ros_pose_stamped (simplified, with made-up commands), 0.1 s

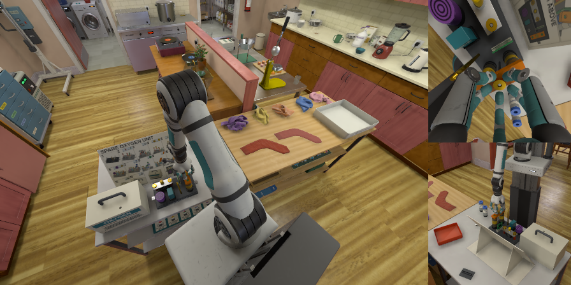R 474 -13 170, 0 0 -100, -16 -99 0, 32, tips 0 -24 146, 22 -8 146, 14 19 146, -14 20 146, -23 -7 147. Base. Camera 3 139 1018, 50 -40 -77, -62 -79 0
pose: {position: {x: 0.4736, y: -0.0126, z: 0.1705}, orientation: {x: 0.997, y: -0.080, z: -0.002, w: 0.001}}
gripper: {position: 0.0319}
thumb: {thumb_x: 0.0000, thumb_y: -0.0239, thumb_z: 0.1464}
index: {index_x: 0.0221, index_y: -0.0078, index_z: 0.1463}
middle: {middle_x: 0.0137, middle_y: 0.0192, middle_z: 0.1464}
ring: {ring_x: -0.0145, ring_y: 0.0196, ring_z: 0.1465}
little: {little_x: -0.0227, little_y: -0.0072, little_z: 0.1467}
base: {forward: 0.0000, left: 0.0000, turn_left: 0.000}

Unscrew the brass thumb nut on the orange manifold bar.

pose: {position: {x: 0.4739, y: -0.0126, z: 0.1697}, orientation: {x: 0.953, y: -0.302, z: -0.002, w: 0.001}}
gripper: {position: 0.0320}
thumb: {thumb_x: 0.0000, thumb_y: -0.0236, thumb_z: 0.1458}
index: {index_x: 0.0217, index_y: -0.0081, index_z: 0.1463}
middle: {middle_x: 0.0144, middle_y: 0.0196, middle_z: 0.1460}
ring: {ring_x: -0.0148, ring_y: 0.0198, ring_z: 0.1460}
little: {little_x: -0.0220, little_y: -0.0069, little_z: 0.1464}
